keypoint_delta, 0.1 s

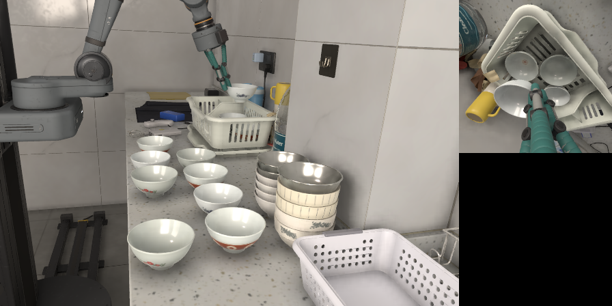R -5 169 1251, 36 93 9, -90 37 -23, 6. Camera 394, 1 31 95, 100 -5 0

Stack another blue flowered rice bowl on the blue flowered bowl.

R490505556499500493508496498
